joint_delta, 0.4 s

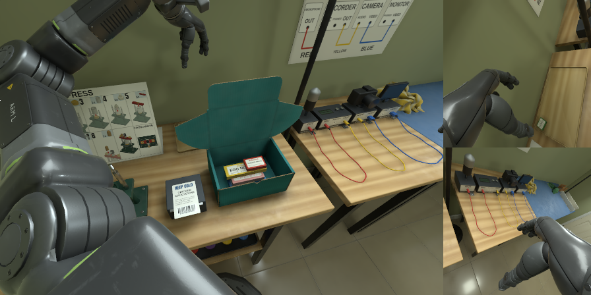R joints 99 39 -72 100 -111 93 -123, 518 -154 347, 0 0 -100, 100 0 0, 96, tips 15 -12 123, 21 106 124, 4 106 125, -13 107 122, -28 104 102. L joints 125 74 -98 94 77 -82 24, 474 477 385, 4 13 -99, -99 -14 -6, 87, tips 15 4 125, 24 -98 126, 7 -98 126, -10 -40 66, -21 -39 60. Torso joints 363. Base. Head 37 46. Camera 58 50 595, 54 42 -73, 61 -79 0

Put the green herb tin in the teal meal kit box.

R500501500500500500500500 L425539484417447568545499t500500500i500500500m500500500r500500499l500500500 B500500500 E499500
